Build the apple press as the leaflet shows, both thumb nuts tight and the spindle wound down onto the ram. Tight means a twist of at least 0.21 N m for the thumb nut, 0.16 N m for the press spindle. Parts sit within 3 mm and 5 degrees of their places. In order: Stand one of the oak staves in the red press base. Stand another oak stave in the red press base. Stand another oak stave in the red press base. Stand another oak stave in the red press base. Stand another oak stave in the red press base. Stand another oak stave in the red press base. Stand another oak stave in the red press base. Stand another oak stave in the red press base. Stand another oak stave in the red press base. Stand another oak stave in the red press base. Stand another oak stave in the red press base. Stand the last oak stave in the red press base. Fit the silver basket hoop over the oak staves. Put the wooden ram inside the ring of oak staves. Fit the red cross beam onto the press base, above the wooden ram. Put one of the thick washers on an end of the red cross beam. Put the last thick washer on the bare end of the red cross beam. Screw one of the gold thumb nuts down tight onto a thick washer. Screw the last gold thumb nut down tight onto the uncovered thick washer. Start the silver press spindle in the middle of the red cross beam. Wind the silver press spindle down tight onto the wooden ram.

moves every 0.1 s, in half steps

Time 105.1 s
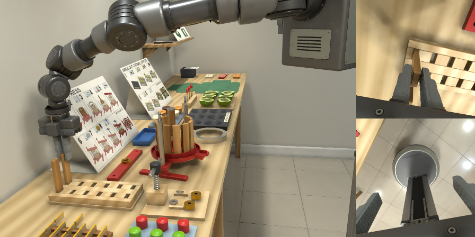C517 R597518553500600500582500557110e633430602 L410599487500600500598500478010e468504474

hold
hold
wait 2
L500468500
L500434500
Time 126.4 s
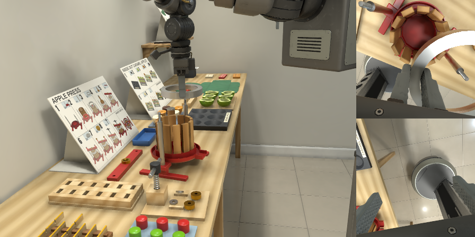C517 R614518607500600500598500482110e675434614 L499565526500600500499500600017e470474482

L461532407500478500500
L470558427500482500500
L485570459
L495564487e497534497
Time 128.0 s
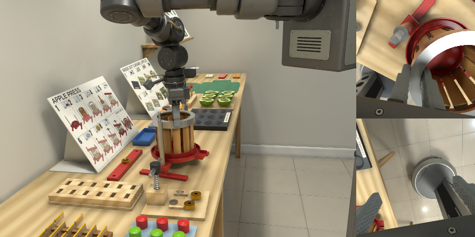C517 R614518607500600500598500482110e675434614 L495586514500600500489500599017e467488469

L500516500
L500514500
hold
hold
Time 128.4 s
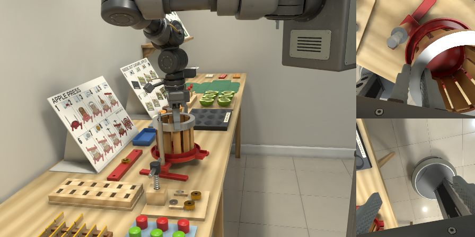C517 R615518607500600500598500482110e675434614 L495588514500600500489500599017e467489469

hold
hold
L500504500500500500515
hold
hold
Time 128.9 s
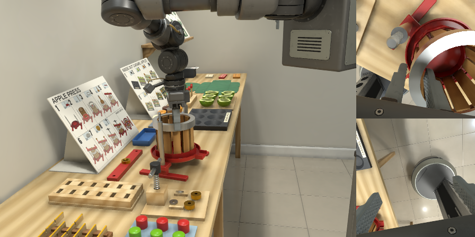C517 R615518607500600500598500482110e675434614 L495588514500600500489500599032e467489469

hold
hold
hold
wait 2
L500468500
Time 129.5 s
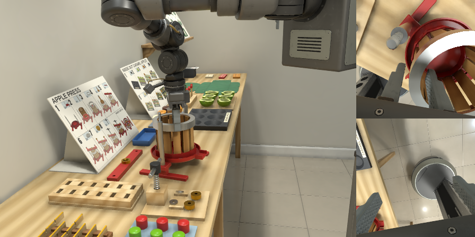C517 R615518607500600500598500482110e675434614 L495588514500600500489500599032e467490469

L500438504
L498424530
L498434560500500500526e506452546
L494456591e511460576
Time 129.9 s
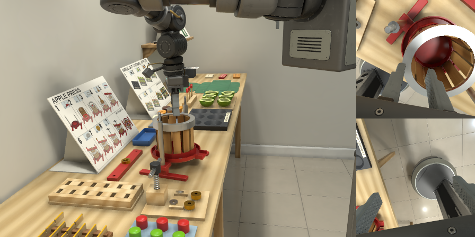C517 R615518607500600500598500482110e675434614 L494575520500600501489500599032e467481472

L493480608
L492496616
L492498616
L491500612
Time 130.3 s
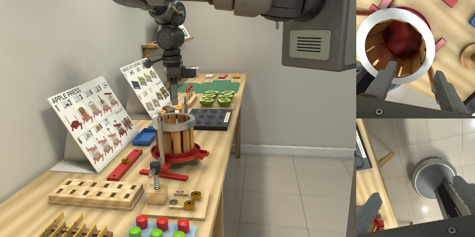C517 R614518607500600500598500482110e675434614 L493572543500600500489501599058e471479492

L491500612
L493504612e543500597
L493506614
L490512615
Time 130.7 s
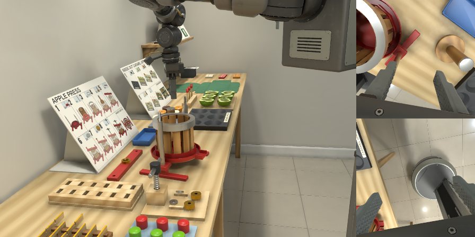C517 R614518607500600500598500482110e675434614 L491573566501600500489501599058e480479512

L491520612
L492536605
L492550595
L493560567
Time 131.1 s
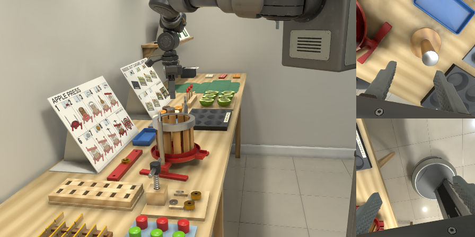C517 R614518607500600500598500482110e675434614 L490579588501600500489501599058e495487532

L495558537
L496540514
hold
hold
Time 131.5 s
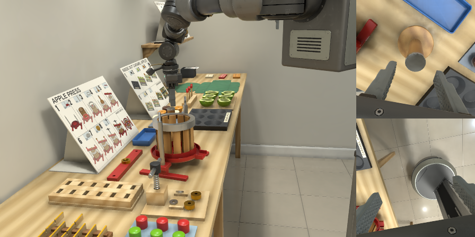C517 R614518607500600500598500482110e675434614 L490588594501600500489500599058e501494538

hold
hold
L494522499
L488542497
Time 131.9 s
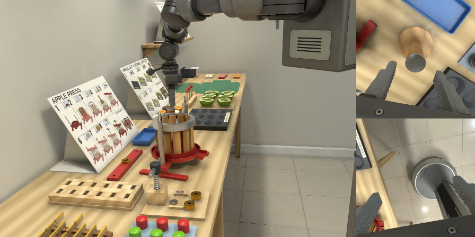C517 R615518607500600500598500482110e675434614 L489588593500600500489500599058e501495538

L491552496
L494544498
L500528500
hold
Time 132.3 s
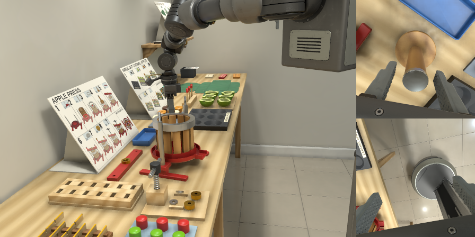C517 R614518607500600500598500482110e675434614 L488598593500600500489500599058e504502539

L500500500
L498500499500500500460
L498500499500500500460
L500500500500500500460
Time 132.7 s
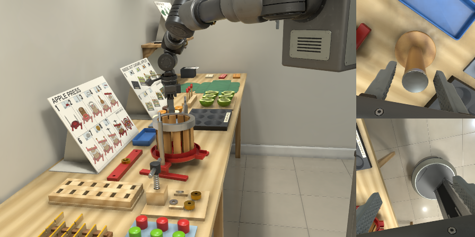C517 R615518607500600500598500482110e675434614 L488598593500600500489500599058e504502539

hold
hold
hold
L501498498500500500460
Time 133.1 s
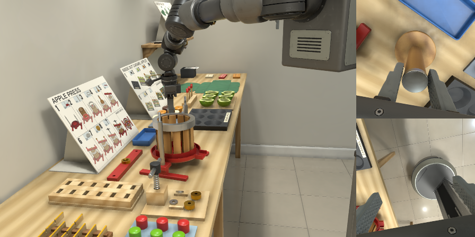C517 R615518607500600500598500482110e675434614 L488598593500600500489500599034e504502539

L500500500500500500466
hold
hold
hold
